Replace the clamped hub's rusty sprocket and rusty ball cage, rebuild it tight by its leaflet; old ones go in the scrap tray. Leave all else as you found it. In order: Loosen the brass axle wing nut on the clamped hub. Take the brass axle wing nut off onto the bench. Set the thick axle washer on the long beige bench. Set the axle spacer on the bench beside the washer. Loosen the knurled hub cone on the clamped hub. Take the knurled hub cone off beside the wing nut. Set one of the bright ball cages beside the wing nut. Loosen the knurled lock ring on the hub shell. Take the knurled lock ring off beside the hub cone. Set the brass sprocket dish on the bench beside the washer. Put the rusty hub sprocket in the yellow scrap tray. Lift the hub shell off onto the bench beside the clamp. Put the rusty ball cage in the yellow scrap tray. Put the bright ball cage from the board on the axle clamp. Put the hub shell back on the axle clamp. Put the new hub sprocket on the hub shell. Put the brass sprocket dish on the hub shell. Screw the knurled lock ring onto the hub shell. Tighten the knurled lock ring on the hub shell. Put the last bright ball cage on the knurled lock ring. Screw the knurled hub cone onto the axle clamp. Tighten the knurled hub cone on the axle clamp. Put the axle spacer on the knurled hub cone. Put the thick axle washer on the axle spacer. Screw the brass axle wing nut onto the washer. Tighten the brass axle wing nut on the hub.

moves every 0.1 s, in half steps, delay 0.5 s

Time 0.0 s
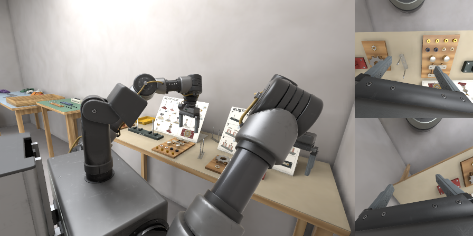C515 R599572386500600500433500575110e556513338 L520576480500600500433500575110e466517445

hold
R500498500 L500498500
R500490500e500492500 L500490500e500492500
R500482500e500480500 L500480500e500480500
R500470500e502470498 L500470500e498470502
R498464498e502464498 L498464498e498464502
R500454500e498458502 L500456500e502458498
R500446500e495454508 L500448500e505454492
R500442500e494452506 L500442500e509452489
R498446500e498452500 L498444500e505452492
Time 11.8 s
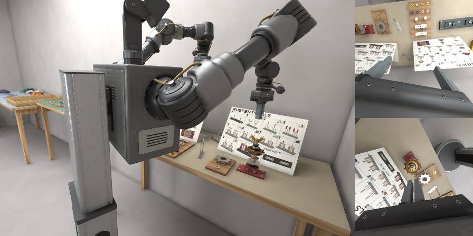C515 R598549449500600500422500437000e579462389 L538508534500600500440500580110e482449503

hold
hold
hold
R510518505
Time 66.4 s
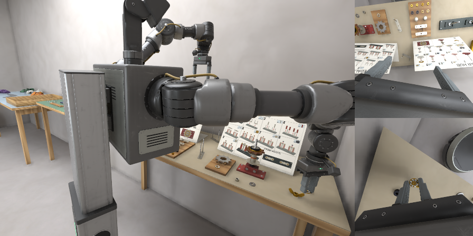C515 R636608398499600500401499489024e602511355 L538508533500600500440500580110e482449503

hold
hold
R500500502500500500511
R500496502 L500504498e492494501
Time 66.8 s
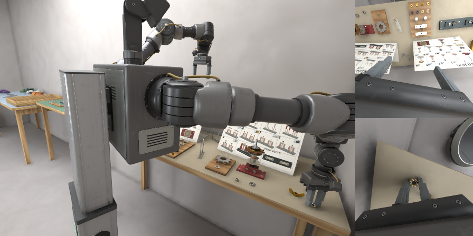C515 R639617394500600500400500502024e602519354 L538508534500600500440500580110e482449503

R498476502 L501522490e477494516
R494450506500504500519 L500546480e467498535
R482428525500512500500 L501578466e465514557
R468418546500522500500 L502602456e474532568
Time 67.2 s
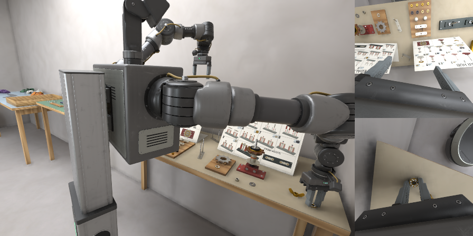C515 R639617394500600500400500502024e602519354 L538508534500600500440500580110e482449503

R454420569500532500500e498450522 L504612452e489544565
R445422584500540500500e497442540 L506608454e502548554
R439424589500544500500e494436554 L505586462e507540537
R437424589500546502500e489436557 L502560472
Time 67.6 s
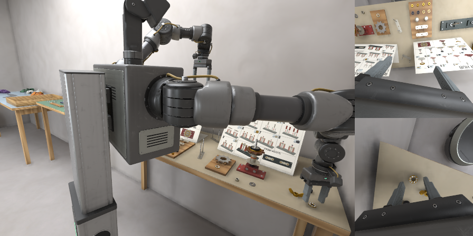C515 R638611395500600500400500504054e602516353 L538514531499600500440500580110e479448506

R437424591500546502500e485434567 L499530484
R437424591500546502500e478430572
R436424593500544500500e474434574
R437426591500544500500e468438574 L500500502
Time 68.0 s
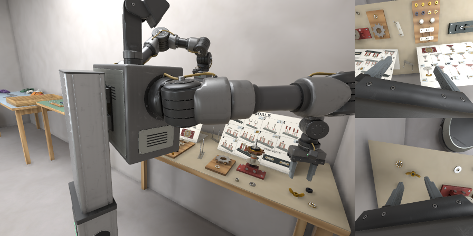C515 R627593411501600500405501530054e601503360 L539538521500600500440500580110e477458520

R439428587500544500500e466446572
R446440578500540502500e465454565
R455476565502532502500e475480556
R466518547500524500500e491514543
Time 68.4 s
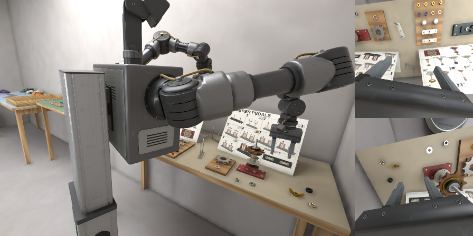C515 R615578429500600500419500558054e597490374 L539541518500600500440500580110e477460522

R484560525500514500500e506540527
R497582510
R502580500
R500562498502498500477
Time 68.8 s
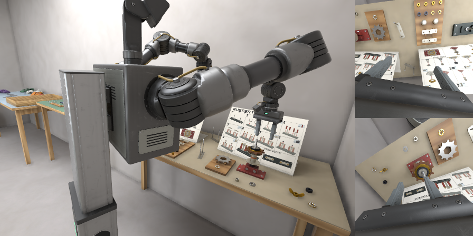C515 R603566445500600500438500578054e590481387 L539542519500600500440500580110e477460522

R498534498
hold
R498500500500500500500
hold
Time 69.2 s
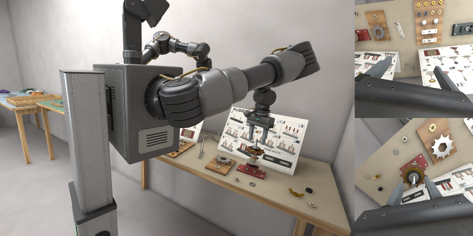C515 R601578449500600499443501582054e591487391 L540542519500600500440500580110e477460522

hold
hold
hold
L505508490498520504460
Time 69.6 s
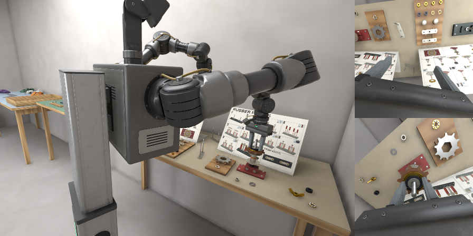C515 R601585449500600500442500582041e593493392 L539541519500600500440500580110e477460522

L512518481495544510460
L520532472493574515460
L527540466494594522460
L531546462498606524464
L533544463502610526500
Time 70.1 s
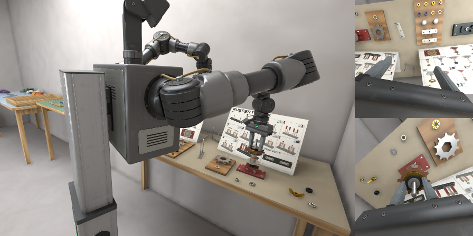C515 R601585449500600500442500582041e593493392 L540542519500600500440500580110e477460522

L533544465506612525500e585534396
L533544469512610523500e570540407
L534546471517612519500e555536420
L538546471521612518500e542530429
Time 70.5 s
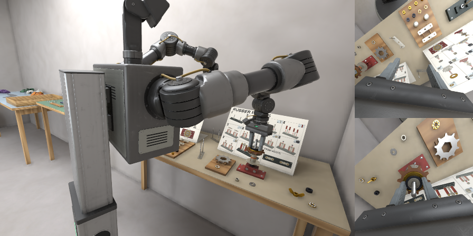C515 R601585449500600500442500582041e593493392 L544548513487599499490500600064e488462514

L542542471523610514500e528524452
L545544469525612510500e520524474
L549542468526612504500e510518495
L551544466526612498500e507520513
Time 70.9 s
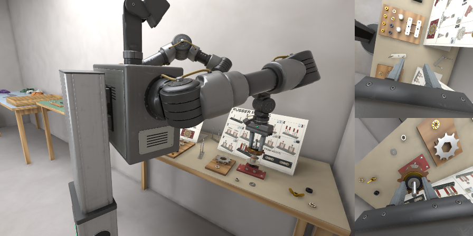C515 R601585449500600500442500582041e593493392 L551558506477595519563500578050e505468494

L553542462525612492500e503528536
L554542458523610488500e499540560
L556542452519610483500e493554586
L554542450516608481500e482552599
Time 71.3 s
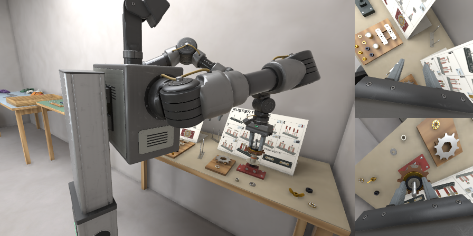C515 R601585449500600500442500582041e593493392 L560567500495588547599500511050e511474483

L546540454512600479500e472548602
L538536457508592479500e459542605
L533532459504584480500e454548605
L531528458500580480500e452556596
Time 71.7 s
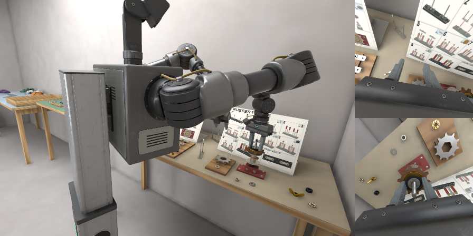C515 R601585449500600500442500582041e593493392 L570575492539578549578500438050e512479489

L529528458498580480500e457570583
L528528454494586479500e460590573
L528532448490596477500e458628569
Re500496502 L526532448486598477500e468644546
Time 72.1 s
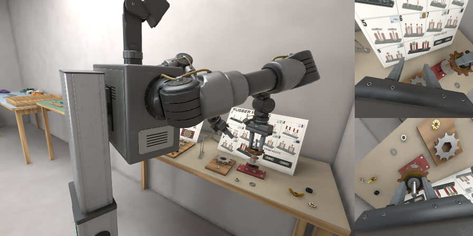C515 R601585449500600500442500582041e593493392 L581584481573567511515500401050e506491512

L519530457486590479500e491630507
L515524461483570483500e512604477
L519512461479538482500
L523506462475514482500
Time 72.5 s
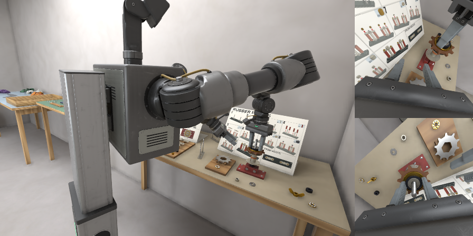C515 R601585449500600500442500582041e593493392 L586589473576559472466500406050e500502523

L525504462474502480500
L527502466476500480500
L527504464479498484500
L527504464485498489500
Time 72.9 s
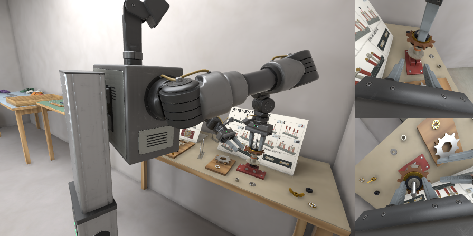C515 R601585449500600500442500582041e593493392 L591595463555542428421500439050e499531524

L525506462
L525506464496500498500
L525506468
L520506474500500500462
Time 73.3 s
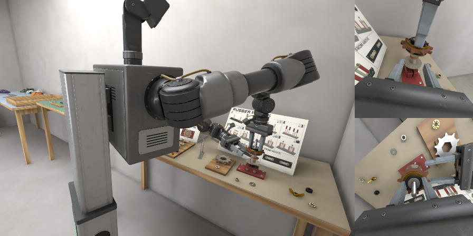C515 R601585449500600500442500582041e593493392 L596596456558524422420500440050e499543519

hold
hold
hold
hold
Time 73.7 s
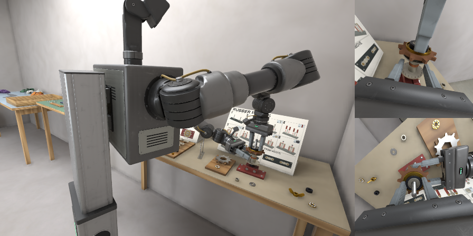C515 R601585449500600500442500582041e593493392 L601597449559517421420500440050e502551511

hold
hold
hold
hold
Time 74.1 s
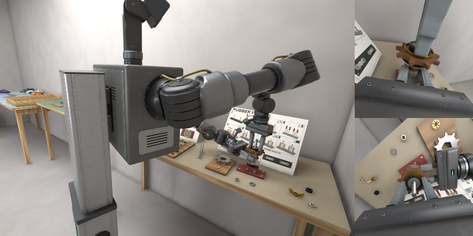C515 R601585449500600500442500581041e593493392 L603598446559517421420500440024e504552506

R500498500500456500500
R500498500500412500500e491478507 L500500500
R500498500500388500500
R500498500500386500500
R498498500500386500500e494486506
R498498500500386500500
R498498500500386500500e500500502
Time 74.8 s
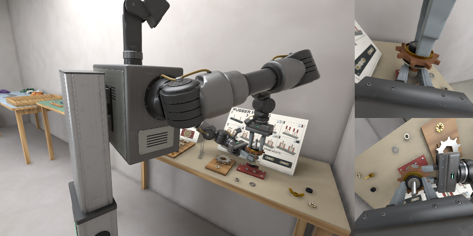C515 R601585449500600500421500562041e592491392 L603598446559518421420500440024e504552506

R498498500500386500500
R498498500500386500500e502504498
R498498500500384500500
R498498500500386500500e502504498
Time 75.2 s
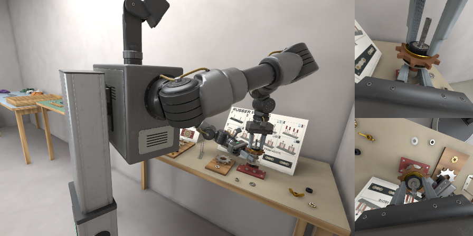C515 R601585449500600500400500497041e591488393 L603598446559518421420500440024e504552506

R498498500500386500500
R498498500500384502500e502504498 L500500500
R498498500500384502500e502504498
R500498500500386500500
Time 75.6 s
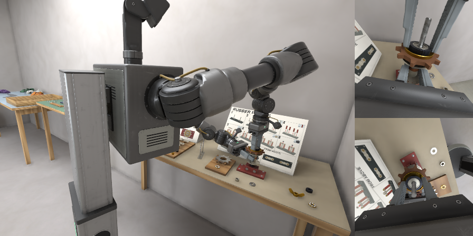C515 R601585449500600500432500426041e591488393 L603598446559517421420500440024e504552506

R500498500500386500500e500500500
R498498500500386500500
R498498500500384500500e502504498
R500498500500384500500
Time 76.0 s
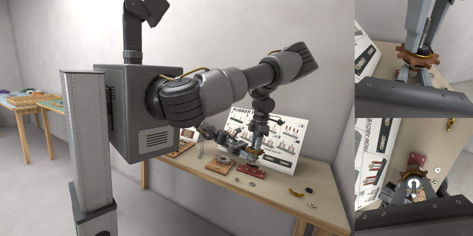C515 R601585449500600500506500400041e591488393 L603598446559517421420500440024e504552506

R500498500500386500500e500500500
R500498500500386500500e500500500
R500498500500386500500e502504496
R500498500500384500500
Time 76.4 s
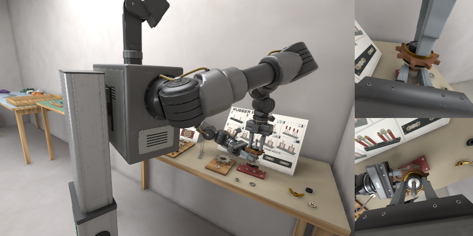C515 R601585449500600500575500434041e591488393 L603598446559517421420500440024e504552506

R500498500500384500500e502504498
R498498500500384500500
R500498500500386500500e502502498
R500498500500384500500
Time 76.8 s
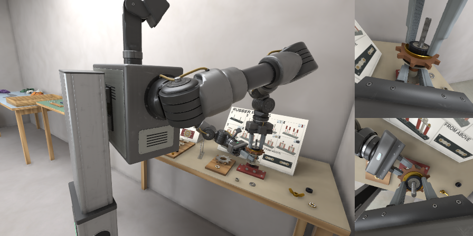C515 R601585449500600500600500508041e591488393 L603598446559517421420500440024e504552506

R500498498500390500510
R500498500500428500500
hold
hold
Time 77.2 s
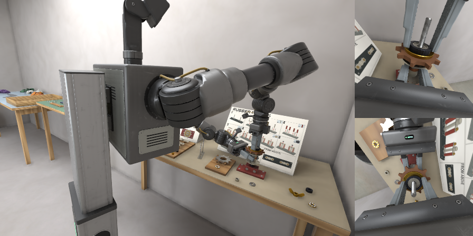C515 R601584449500600500564500577041e591488393 L603598446559518421420500440024e504552506

R498500498498508500500
R498500498500546500500
R498500500500588500500
R500500500500614500500
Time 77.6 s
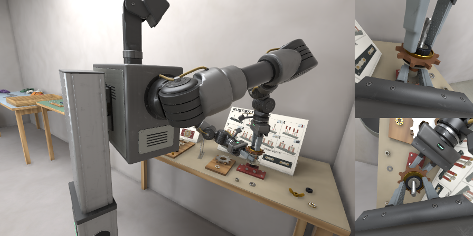C515 R601584449500600500508500600050e590486394 L603598446559517421420500440024e504552506

R500500500500620500500
R500500500500618500500
R500500500500618500500
R500500500500618500500
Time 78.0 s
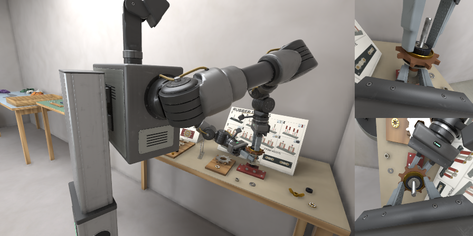C515 R601584449500600500527500596051e590486394 L603598446559517421420500440024e504552506

R500500500500620500500e504512496
R500500500500620500500e500502500
R500500500500620500500e498496502
R498500500500618500500
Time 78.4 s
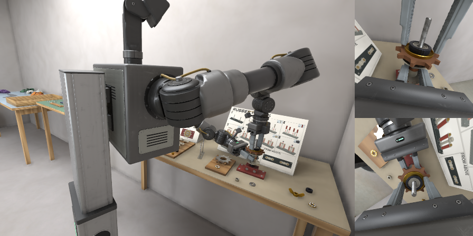C515 R601584449500600500593500537051e593493392 L603598446559517421420500440024e504552506

R500498500500618500500e502506500
R500500500500618500500e500500502
R500500500500620500500e498494502
R498500500500620500500e498494502
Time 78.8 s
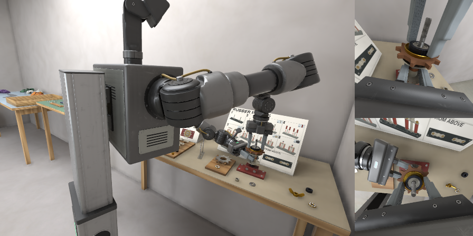C515 R601584449500600500594500465051e593494391 L603598446559517421420500440024e504552506

R500500500500620500500
R500500500500620500500e500500502
R500500498500620500500e500500502
R500498500500620500500e498494502
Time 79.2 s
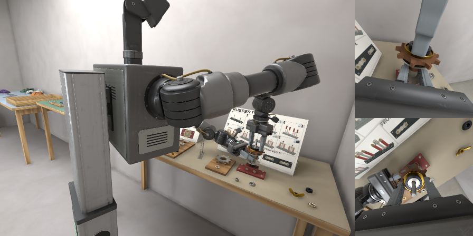C515 R601584449500600500538500408051e594495391 L603598446559518421420500440024e504552506

R498500500500620500500e500502500
R500500500500618500500e498496502
R500500500500620500500
R500498500500620500500e500500500
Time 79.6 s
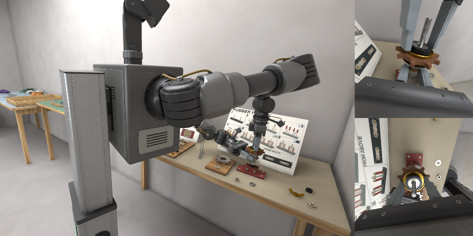C515 R601584449500600500448500415051e594495391 L603598446559518421420500440024e504552506

R498500500500612500500
R500500500500572500500
R500502500500532502500
Re498492500
